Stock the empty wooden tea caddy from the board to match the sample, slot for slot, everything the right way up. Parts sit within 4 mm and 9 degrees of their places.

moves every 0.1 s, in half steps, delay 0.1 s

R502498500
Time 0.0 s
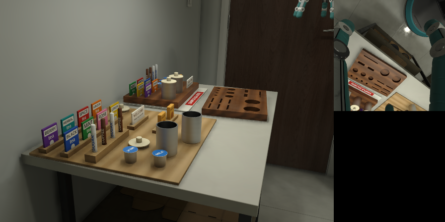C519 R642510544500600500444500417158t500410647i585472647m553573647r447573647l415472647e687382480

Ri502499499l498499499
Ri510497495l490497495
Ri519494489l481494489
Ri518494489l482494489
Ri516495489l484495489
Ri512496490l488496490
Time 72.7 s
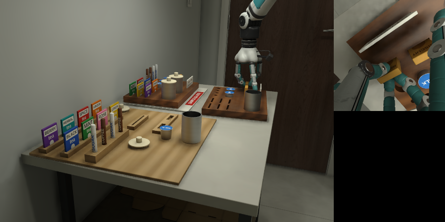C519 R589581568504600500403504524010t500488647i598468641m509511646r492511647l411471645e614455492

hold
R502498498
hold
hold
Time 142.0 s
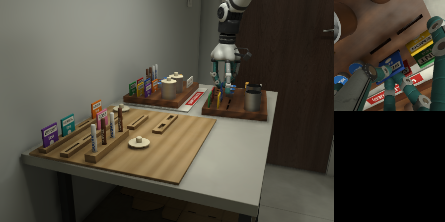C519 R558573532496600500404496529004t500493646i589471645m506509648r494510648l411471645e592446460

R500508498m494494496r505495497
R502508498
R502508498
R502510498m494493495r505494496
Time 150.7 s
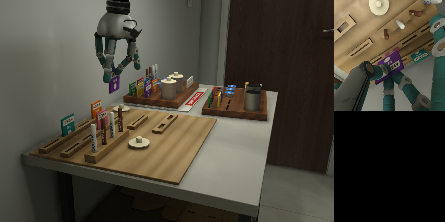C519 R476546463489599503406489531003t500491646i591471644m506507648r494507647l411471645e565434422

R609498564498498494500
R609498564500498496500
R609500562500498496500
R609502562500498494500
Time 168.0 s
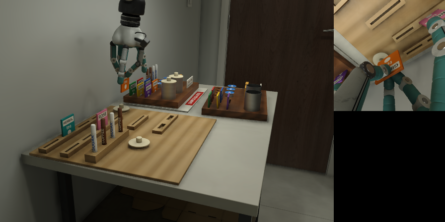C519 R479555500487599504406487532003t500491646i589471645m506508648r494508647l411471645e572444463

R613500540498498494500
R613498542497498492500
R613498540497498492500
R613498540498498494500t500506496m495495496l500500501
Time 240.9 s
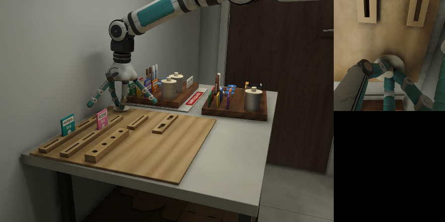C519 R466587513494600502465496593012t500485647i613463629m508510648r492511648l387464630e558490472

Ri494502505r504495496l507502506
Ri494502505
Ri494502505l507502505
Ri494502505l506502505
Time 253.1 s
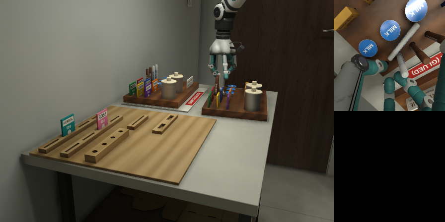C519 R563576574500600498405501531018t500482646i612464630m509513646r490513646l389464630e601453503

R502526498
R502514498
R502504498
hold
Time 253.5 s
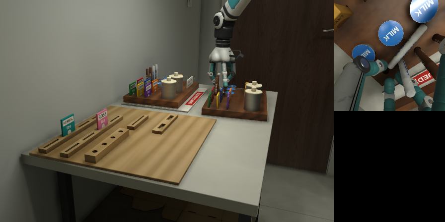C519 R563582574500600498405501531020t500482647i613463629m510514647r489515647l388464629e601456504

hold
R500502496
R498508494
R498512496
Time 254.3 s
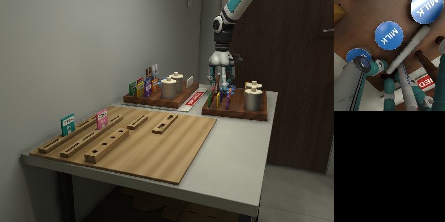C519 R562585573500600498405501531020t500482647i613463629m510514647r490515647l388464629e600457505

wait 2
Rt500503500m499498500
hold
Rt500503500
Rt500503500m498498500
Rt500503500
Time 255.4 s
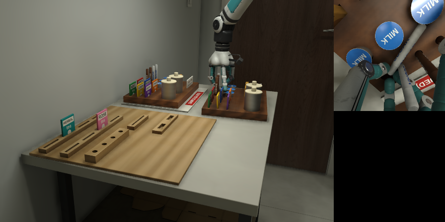C519 R562585573500600498405501531013t500489647i613463629m508511647r489515647l388464629e600457505

Rt500504499m499498500
Rt500504499
Rm499498500
Rt500504499
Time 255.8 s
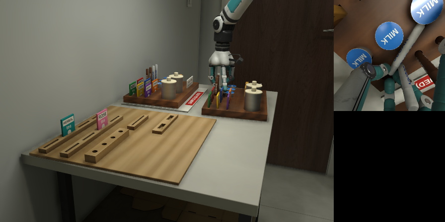C519 R562585573500600498405501531012t500490648i613463629m508511648r489515647l388464629e600457505

R502500502
R502500506t500505499m500497500
R505500510t500506498m499498500
R505500512t500507496
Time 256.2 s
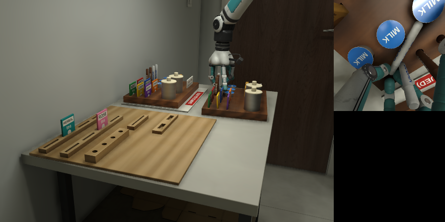C519 R563585574500600498405501531012t500491648i613463629m510511649r489515647l388464629e600458506

R505498512t500503498m497499500
R503496510t500499499
R500492506
R500488502
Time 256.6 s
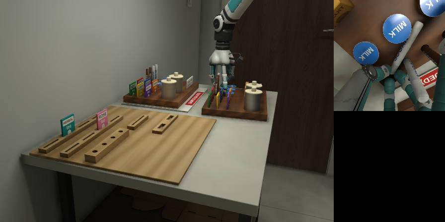C519 R563584577500600498405501531012t500491647i613463629m509512650r489515647l388464629e601459506

R502488500t500499499m498499499
Rt500500499
Rt500501500
R500498498
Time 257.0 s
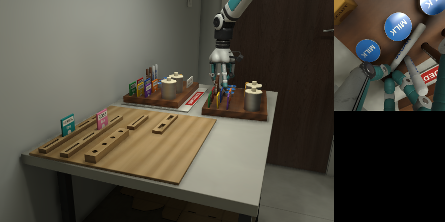C519 R563583577500600498405501531011t500491646i613463629m507511649r489515647l388464629e601458506

hold
hold
R502486498t500494500m502501498r502496500
R502472498t500490500m504504498r500499500
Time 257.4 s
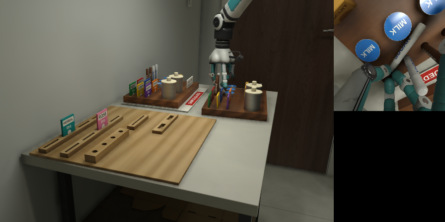C519 R563582577500600498405501531010t500491647i613463629m507511648r490515647l388464629e601458506

R502454498t500490500m505505498r499501500
R500440498
R500436498t500497500
R500440498500502500500
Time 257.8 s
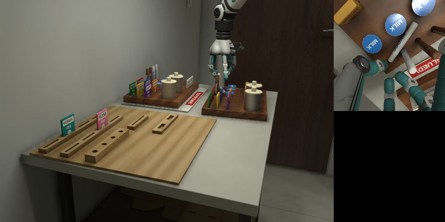C519 R563571577500600498405501531021t500481647i613463629m511515646r489515647l388464629e603451503

R502458498500514500500
R502478496500532500500
R502488494500558500500
R502490494500580502500
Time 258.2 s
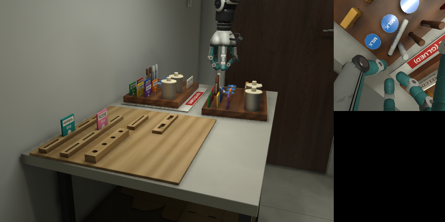C519 R563565576500600498416501554023t500481647i613463629m511516646r489516647l388464629e604448501

R502492494500594502500
R501492492498602502500
R501494492498604502500
R501494492500602502500
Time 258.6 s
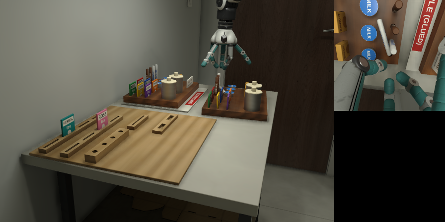C519 R563563575497600499475500597023t500481647i613463629m511516646r489516647l388464629e605445500

R501496492500600500500
R501498492500600500500
R501500492500598502500
R501502492502596502500
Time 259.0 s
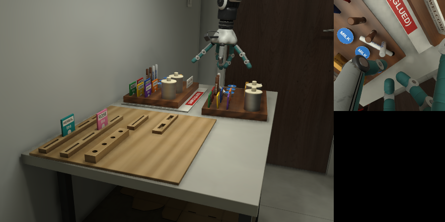C519 R563563574496600502549500587023t500481647i613463629m511516646r489516647l388464629e605443498

R499504492502596500500
R499504492502598500500
R502504494502588500500
R502502494500570502500
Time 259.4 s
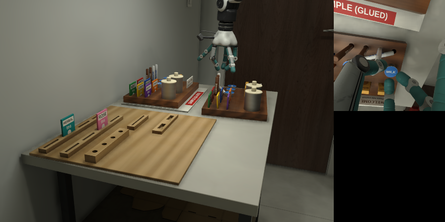C519 R563565573499600505594500534023t500481647i613463629m511516646r489516647l388464629e604443497

R502500496500544502500
R502498498500518500500
hold
hold
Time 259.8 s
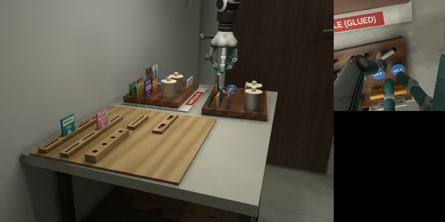C519 R563565573499600505599500515023t500481647i613463629m511516646r489516647l388464629e604443497

R502512502
R502528504
R502544502
R502550500
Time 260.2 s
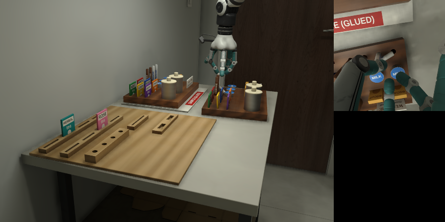C519 R563571573499600505599500515023t500481647i613463629m511516646r489516647l388464629e603446499

R502550498
R502542498
R502530496
R502518498
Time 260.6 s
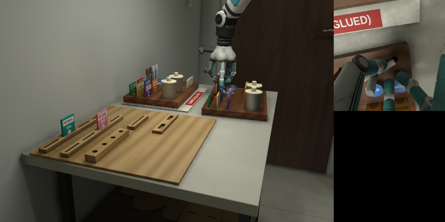C519 R563581573499600505599500515023t500481647i613463629m511516646r489516647l388464629e601452502

hold
hold
hold
R502504496498498500500
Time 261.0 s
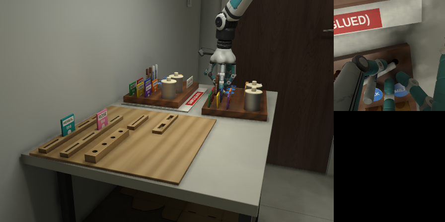C519 R563582573499600505599500515023t500481647i613463629m511516646r489516647l388464629e601452503

R502512496496496498500
R502512498496498498500
R500510498
hold
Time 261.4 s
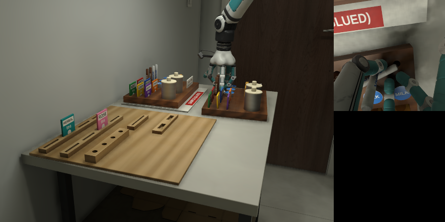C519 R563585573500600502599500517023t500481647i613463629m511516646r489516647l388464629e600455504

R502502498
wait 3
Rt500503500m498497500r502497500
Rt500505500m497496500r503496500
Rt500505500r503496500
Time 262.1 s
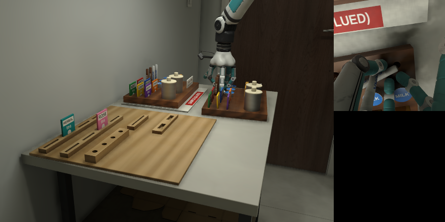C519 R563585573500600502599500517020t500482647i613463629m511515647r489514647l388464629e600455504

Rt500505500m497496500r503496500
Rt500505500m497496500r503496500
Rt500505500m497496500r503496500
Rt500501499m499499499r501499499
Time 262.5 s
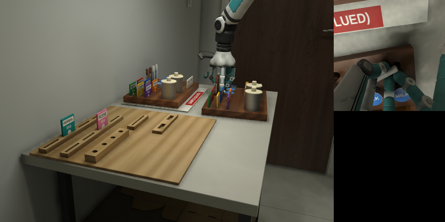C519 R563585573500600502599500517010t500487647i613463629m508511647r492510647l388464629e600455504

Rt500504497m498496497r503497497l500500501
Rt500508495i496501503m496494495r504494495l503501503
Ri493502506l506502505
Rl506502505
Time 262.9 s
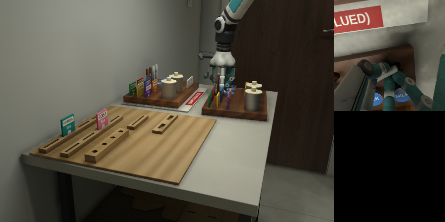C519 R563585573500600502599500517008t500488647i610464631m507510646r493510646l388464630e600455504

Ri494502505l506502505
Ri494502505l506502505
Ri494502505l506502505
Ri494502504m497495497l506502504
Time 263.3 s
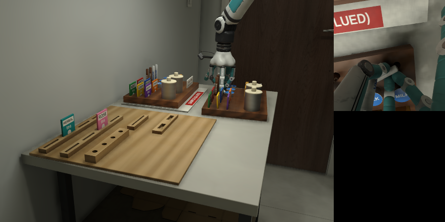C519 R563585573500600502599500517008t500488647i604466637m507510646r493510646l396466636e600455504

Ri497501502l506502504
Rl507502504
Ri497501502l507502504
Rm498495497l507502504
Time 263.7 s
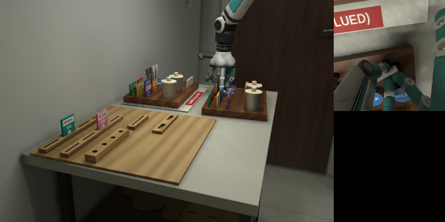C519 R563585573500600502599500517008t500488647i599468640m507510646r493510646l403469641e600455504

Rt500508495l506502503
hold
hold
R500494500
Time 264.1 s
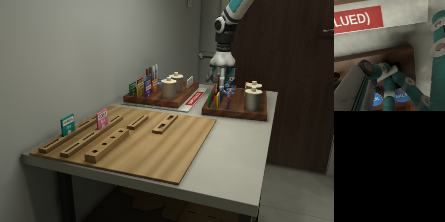C519 R563585573500600502599500517008t500488646i596469642m507510646r493510646l410471644e600455504

R500490500
R500488500
R502484500
R502478502
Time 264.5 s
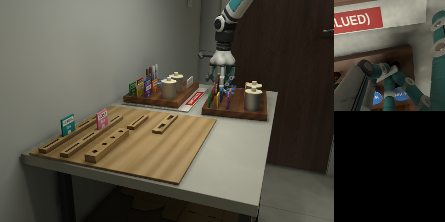C519 R563584573500600502599500517008t500488646i596469642m507510646r493510646l410471644e601454504

R500476500r502494497l501500501
R500484500
hold
R502498498
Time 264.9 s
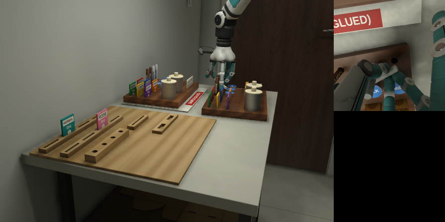C519 R563580574500600502599500517008t500488646i596469642m507510646r493510646l410471645e601453503

hold
R502494498
R500474498
R500446498
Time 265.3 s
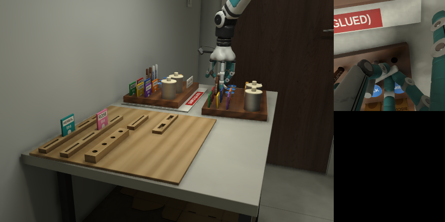C519 R563578574500600502599500517008t500488646i596469642m507510646r493510646l411471645e601452502

R500414496
R497398490500498500500
R477402466500496500500
R455418437498492500500
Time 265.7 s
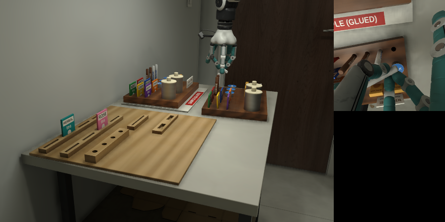C519 R561559571499600503598500518008t500488646i596469642m507510646r493510646l411471645e604440495

R437452412498486500500
R428484401500482500500
R424498397500478500500
R424498397498476500500
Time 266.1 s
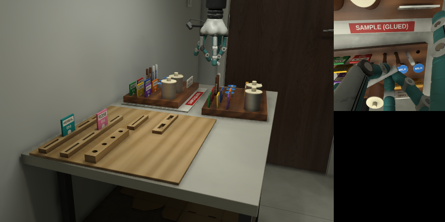C519 R546553550499600502595500531008t500488646i596469642m507510646r493510646l411471645e599433483

R426498397498476500500
R426498397500474500500
R426498395500472500500
R426498397498472500500
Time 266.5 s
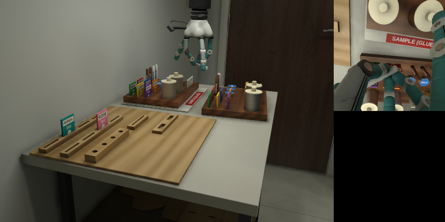C519 R529553528500600502587499549008t500488646i596469642m507510646r493510646l411471645e592430473

R426498399498472500500r502493497
R426498399498470500500
R426498397498468500500
R424500397498470502500
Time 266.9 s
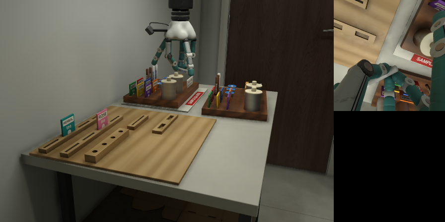C519 R512552505500600501573499568008t500488646i596469642m507510646r493509647l411471645e585431464

R424502399498470502500
R426504399498470500500
R426506399500472500500
R428510399500472500500
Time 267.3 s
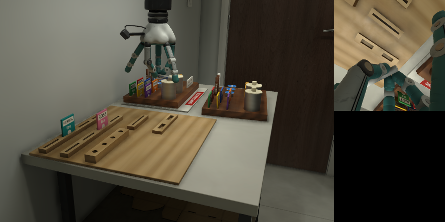C519 R495554482500600501556499583008t500488646i596469642m507510646r493509647l411471645e576435455

R428516401498474502500
R429520403498476502500
R429526403498478500500t500508496m499495498r502493496
R429536405498480500500
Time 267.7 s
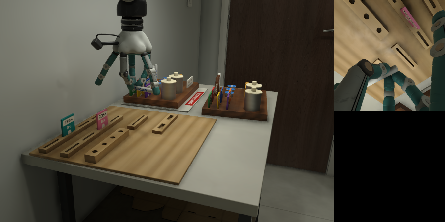C519 R478559460500600501540499592008t500488646i596469642m507510646r493509647l411471645e566445446

R433550411500482502500
R442562418500486502500
R457570439498490502500
R473572464
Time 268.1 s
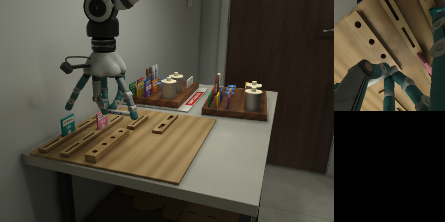C519 R465572442500600501529499596008t500488646i596469642m508510646r493509646l411471645e556462438

R489558483498498502500
R498540494
R500518500500500502500
R502504502
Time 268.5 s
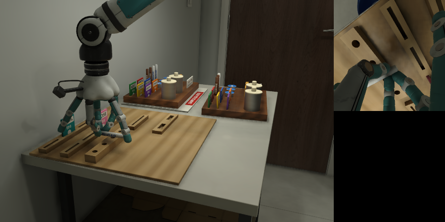C519 R463582440500600500528500596008t500488646i596469642m508510646r493509646l411471645e553470437

hold
hold
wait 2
R504498504
hold
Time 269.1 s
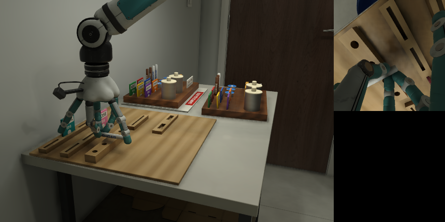C519 R463582440499600500528500596008t500488646i596469642m508510646r493509646l411471645e553470437

R502496504
hold
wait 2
R504500502
R504506502
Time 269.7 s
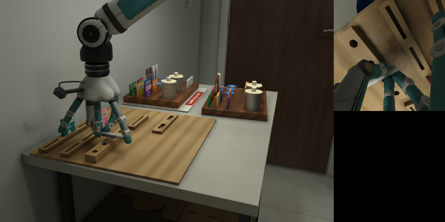C519 R463582440499600500528500596008t500488646i596469642m508510646r493509646l411471645e553470438

R502508502
R502508502
R502506502
hold
